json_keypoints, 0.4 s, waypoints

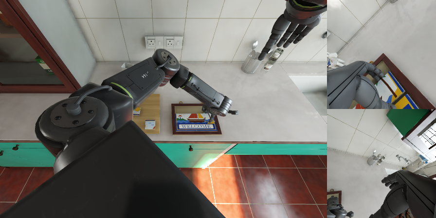R 529 93 467, 0 0 -100, 100 0 0, 81, tips 13 -10 103, 18 89 104, 3 90 105, -11 90 102, -24 88 86. L 556 155 33, -11 -11 -99, -72 -68 15, 60, tips 13 -3 104, 20 -75 106, 5 -75 105, -8 -34 55, -18 -32 49. Base. Head 46 55. Camera 105 53 657, 40 41 -82, 72 -70 0
{"right": {"points": [529.7, 92.9, 587.2, 479.1, 92.7, 467.3, 579.7, 92.6, 467.1], "thumb": [12.5, -10.3, 103.3], "index": [17.8, 89.0, 104.3], "middle": [3.3, 89.6, 105.3], "ring": [-10.6, 89.9, 102.2], "little": [-23.7, 87.8, 85.8]}, "left": {"points": [569.1, 167.4, 151.6, 527.9, 127.2, 39.0, 585.1, 181.8, 27.0], "thumb": [12.6, -2.7, 104.5], "index": [20.1, -75.5, 105.6], "middle": [5.1, -75.2, 105.1], "ring": [-8.3, -33.9, 54.5], "little": [-17.7, -32.1, 48.7]}, "base": [0.0, 0.0, 0.000], "head": [0.802, 0.960]}

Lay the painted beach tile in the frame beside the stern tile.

{"right": {"points": [529.4, 92.7, 587.2, 479.0, 92.7, 467.3, 579.6, 92.6, 467.2]}, "left": {"points": [563.1, 161.4, 151.6, 521.7, 121.2, 39.0, 579.0, 175.9, 27.0], "thumb": [12.7, -2.6, 104.5], "index": [20.0, -74.8, 105.5], "middle": [5.1, -75.4, 105.1], "ring": [-8.4, -33.6, 55.2], "little": [-17.7, -33.1, 49.7]}, "base": [0.1, 0.0, 0.000]}
